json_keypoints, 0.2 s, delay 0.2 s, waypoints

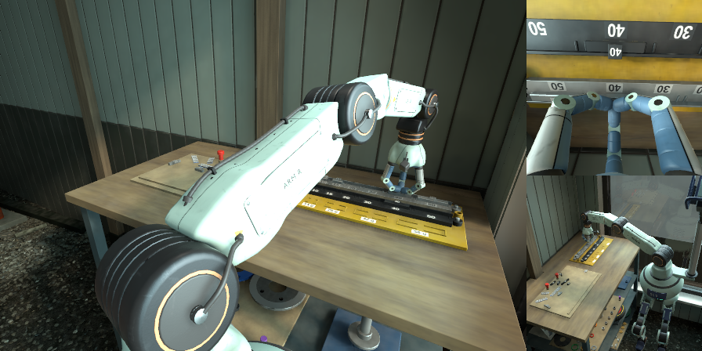R -234 -684 36, -1 -5 -100, 87 -49 2, 3, tips 0 -11 132, 6 3 133, -9 5 133. Base. Camera -247 171 414, 43 -81 -40, -88 -47 0
{"arm": {"points": [-233.0, -677.4, 156.3, -244.3, -678.2, 36.3, -224.5, -689.2, 36.6], "thumb": [0.0, -11.0, 132.5], "index": [5.7, 3.2, 132.5], "middle": [-9.0, 5.2, 132.8]}, "base": [0.0, 0.0, 0.000]}

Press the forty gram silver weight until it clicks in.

{"arm": {"points": [-233.3, -678.3, 148.1, -243.2, -678.8, 28.1, -225.7, -688.6, 28.3], "thumb": [0.0, -6.0, 132.5], "index": [3.8, 2.5, 132.2], "middle": [-4.5, 2.2, 132.8]}, "base": [-0.1, 0.0, 0.000]}
